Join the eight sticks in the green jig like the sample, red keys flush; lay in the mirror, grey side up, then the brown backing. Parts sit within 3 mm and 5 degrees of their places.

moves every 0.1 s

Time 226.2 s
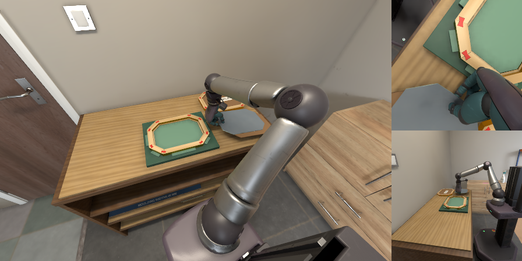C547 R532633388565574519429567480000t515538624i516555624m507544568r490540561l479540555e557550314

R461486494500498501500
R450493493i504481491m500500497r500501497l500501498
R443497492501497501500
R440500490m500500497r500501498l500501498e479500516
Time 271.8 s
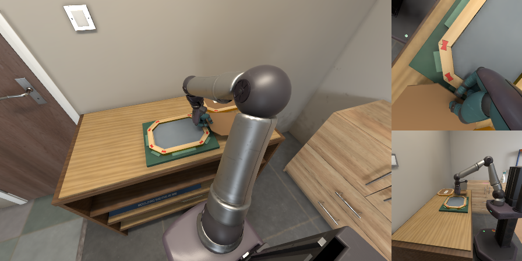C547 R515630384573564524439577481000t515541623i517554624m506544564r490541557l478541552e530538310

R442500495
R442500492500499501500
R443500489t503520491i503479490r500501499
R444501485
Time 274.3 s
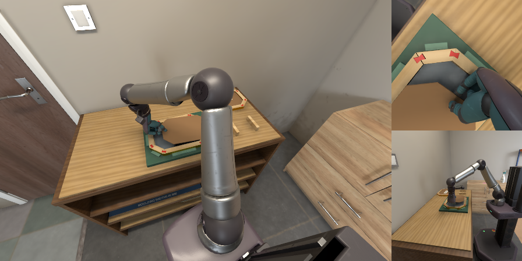C547 R460631371572564527439577481000t517541623i518554625m506545562r490543556l478542551e509545322

R484500494
R484500494
R485499494
R485499495
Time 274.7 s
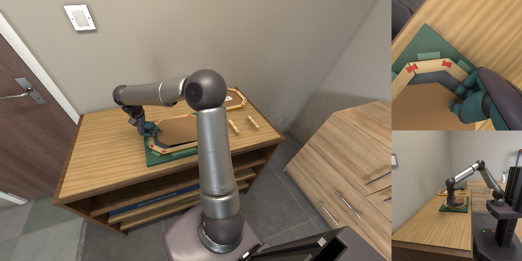C547 R454631369572564527439577481000t517541623i518554625m506545562r490543556l478542551e505546323

R486499495
R486500495499500501500
R491499496
hold
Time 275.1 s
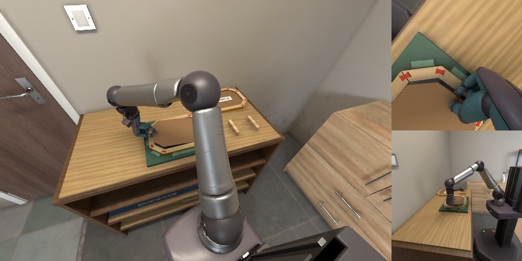C547 R449631368572564527439577480000t517541623i518554625m506545562r490543556l478542551e502548324

R501501500499500500500t504519492i503478489
R504503501498499500500
R506503502
R506501501
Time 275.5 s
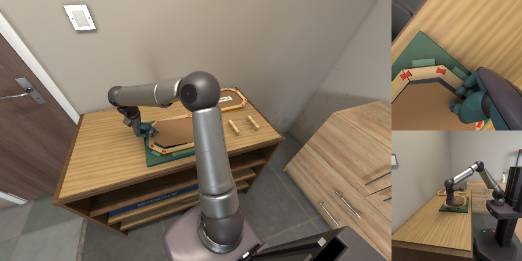C547 R450632368572564526439577479000t516541623i516554624m506545562r490543556l478542551e502548325

Ri504479490
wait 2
Rt501501499i500499500l501500500
Rt499486501
Rt497479503i500499500
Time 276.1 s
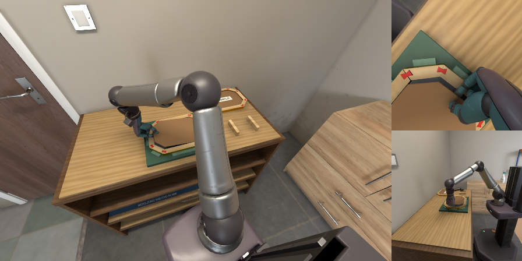C547 R451632368572564526439576479000t516538623i517556625m506545562r490543556l478542551e503548325

Rt495473503
Rt495473501
Rt496479500
Rt497485499
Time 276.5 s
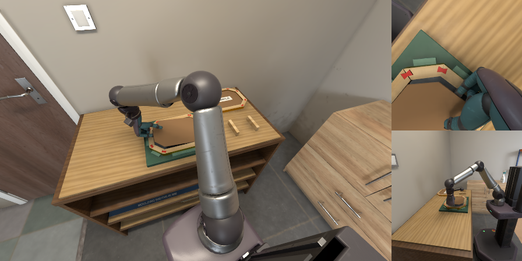C547 R451632368572565526439576478029t511506626i517555625m506545562r490543556l479542551e503548325

Rt498489499
Rt499492498
hold
hold
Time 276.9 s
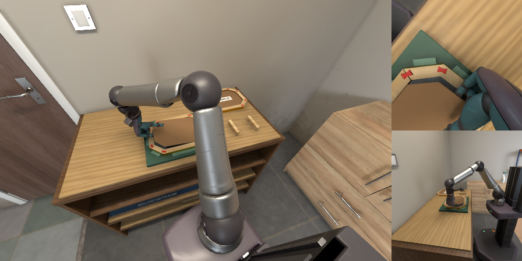C547 R451632368572565526439576478040t509495624i517555625m506545562r490543556l479542551e503548325

R503498500496500509500
R504497501493500519500
R506496502490500528500t500500501e546495500
R505497501489500531500e551498502
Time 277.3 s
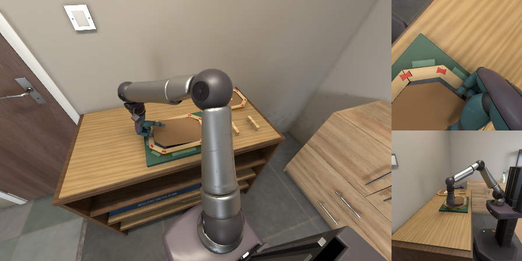C547 R451632368559578521427562473041t509493624i517555625m506545562r490543556l479542551e511546325

R502498501490500529500
R499498500492500523500
R496499499495500515500
R496499498t500499500
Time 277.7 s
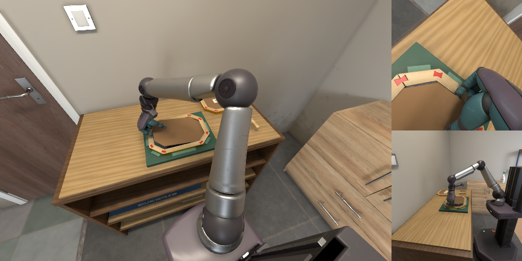C547 R450632368533593512412536468041t509494624i517555625m506545562r490543556l479542551e524547326

R494499497
R494499497
R493499497
R494498497
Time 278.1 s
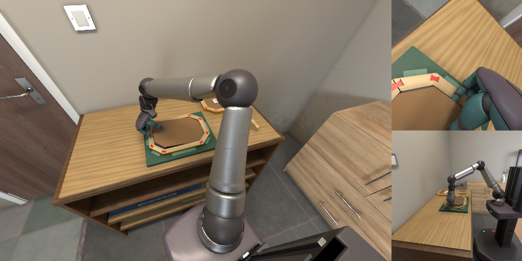C547 R447632367531594512411534468042t508493624i517555625m506545562r490543556l479542551e524548326

hold
Rt500499500
Rt500497499
hold
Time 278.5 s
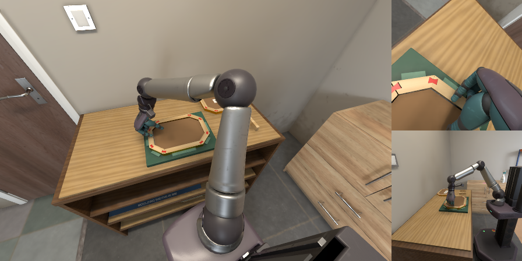C547 R446632367531594512411534468043t508491623i517554625m506545562r490543556l479542551e523548326

hold
R498489499t500498499
R494479497
R485468493
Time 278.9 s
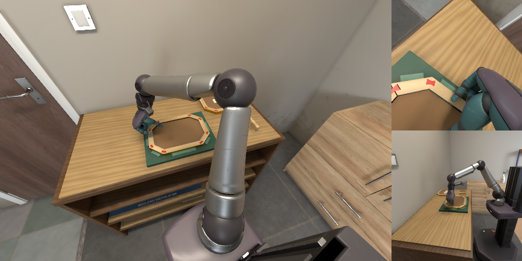C547 R445628367531594512411534468045t508489622i517554625m506545562r490543556l479542551e523547325

R477464487
R466464481
R457467475
R451469471
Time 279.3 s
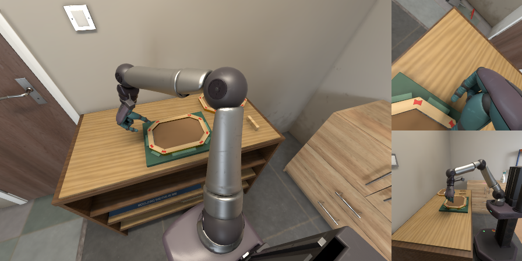C547 R432616360531594512411534468046t508489622i517554625m506545562r490543556l479542551e517545323

R451471470
R456474473
R463478477
R472483483
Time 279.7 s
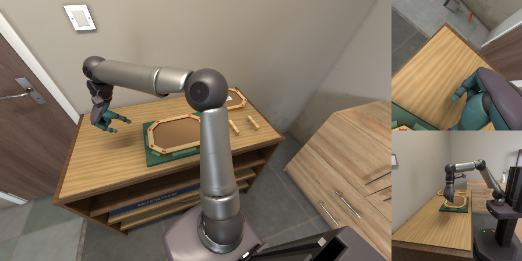C547 R417607351532594512411534468046t508489622i517554625m506545562r490543556l479542551e506545322

R481487488
R490493493
hold
hold
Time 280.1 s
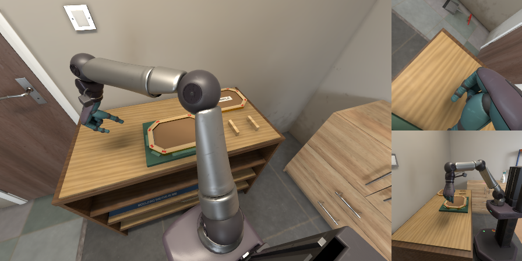C547 R413605348531594512411534468046t508489622i517554625m506545562r490543556l479542551e502546322

hold
hold
hold
R502498500
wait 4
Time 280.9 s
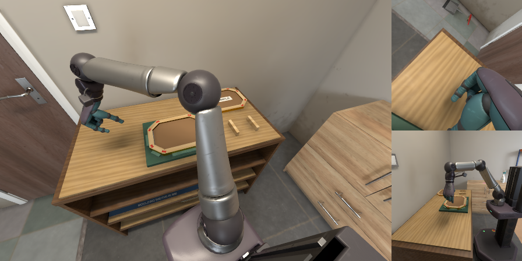C547 R413604349531594512411534468046t508489622i517554625m506545562r490543556l479542551e502546322

hold
hold
hold
hold
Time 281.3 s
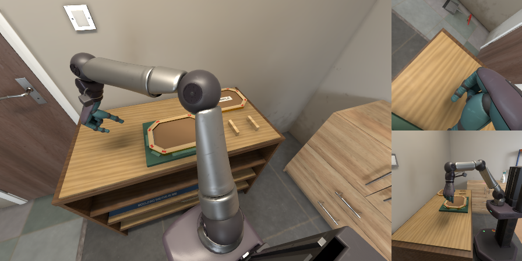C547 R413604349531594512411534468046t508489622i517554625m506545562r490543556l479542551e502546322

hold
hold
hold
hold
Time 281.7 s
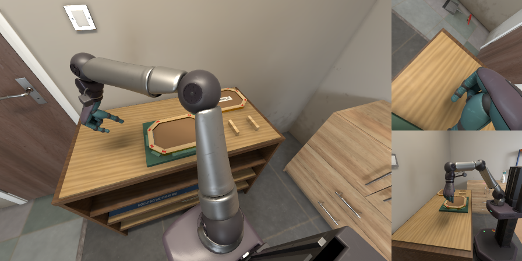C547 R413604349531594512411534468046t508489622i517554625m506545562r490543556l479542551e502546322

done
